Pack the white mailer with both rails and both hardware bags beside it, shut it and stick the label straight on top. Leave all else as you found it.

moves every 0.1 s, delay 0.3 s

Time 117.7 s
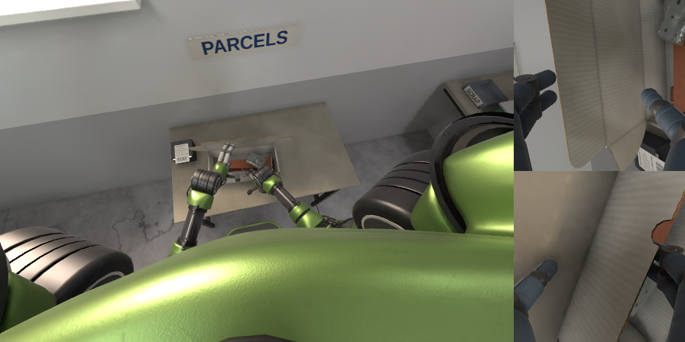C568 R500740329464582545449443564088t500447646i512552647m488552646e560652252 L477678340522538590488592464088t500553646i512448647m488448647e440650215 E488569

L507520532
L501527522
L499526514
L499517509504500499500
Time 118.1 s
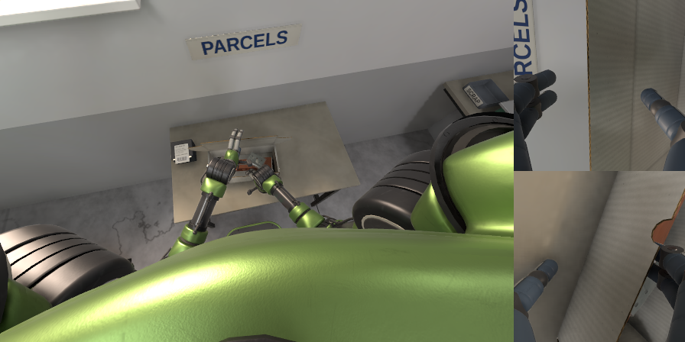C568 R499740329464582544449443564088t500447646i512552647m488552646e560652252 L484677354519529594494596471088t500553646i512448647m488448647e443652226 E488569

L499509509508500498500
L500504514514500497500
L500502519519500496500
L501501520523500496500
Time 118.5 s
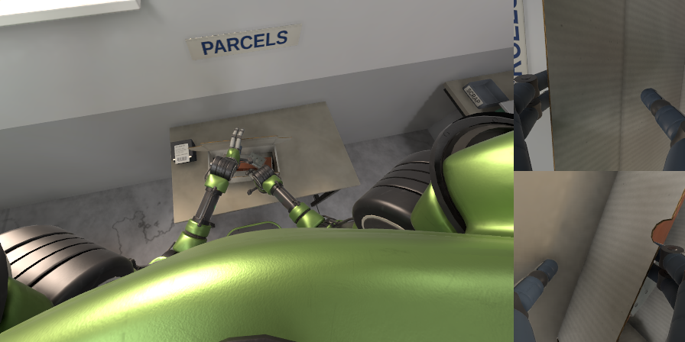C568 R499740329464582545449443564088t500447646i512552647m488552646e560652252 L484684359519525595495597475088t500553646i512448647m488448647e445652229 E488569

L501502517523500496500
L501506511519500497500
L501511506513500497500t500499500
L501510502i500501500
